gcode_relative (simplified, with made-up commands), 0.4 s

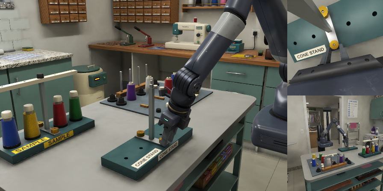R 382 351 858, 31 -2 -95, -4 -100 1, 29. Base. Camera -34 1047 1274, 56 -77 -31, -81 -59 -1

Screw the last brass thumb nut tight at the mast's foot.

G91 G1 X14.4 Y-3.9 Z0.2 A0.0 B0.0 C0.0 S28.9
M100 (base) -0.1 0.1 0.1
